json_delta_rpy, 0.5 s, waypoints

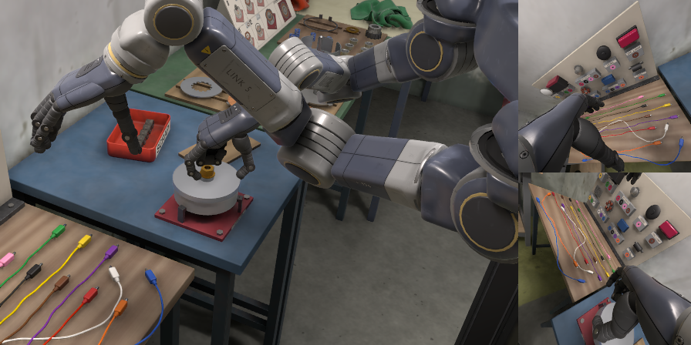R 431 -111 174, 0 0 -100, 96 27 0, 40, tips 15 9 115, 15 85 116, 6 44 74, -10 40 66, -21 39 59. L 590 66 337, 0 0 -100, -100 0 0, 96, tips 15 12 123, 21 -106 124, 4 -106 125, -13 -107 122, -28 -104 102. Base. Camera 351 742 803, 1 -81 -58, -99 -8 9

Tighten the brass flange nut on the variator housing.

{"right": {"position": {"x": -0.1, "y": -1.5, "z": -0.9}, "rotation": {"roll": 0.1, "pitch": 0.1, "yaw": -0.2}, "thumb": {"thumb_x": -0.9, "thumb_y": 0.1, "thumb_z": -0.2}, "index": {"index_x": 0.2, "index_y": 0.3, "index_z": -0.4}, "middle": {"middle_x": 0.0, "middle_y": -0.6, "middle_z": -0.1}, "ring": {"ring_x": 0.0, "ring_y": 0.1, "ring_z": 0.4}, "little": {"little_x": 0.3, "little_y": 0.0, "little_z": 0.2}}, "left": {"position": {"x": 0.2, "y": 0.1, "z": -0.2}, "rotation": {"roll": -0.1, "pitch": -0.1, "yaw": 0.0}}}
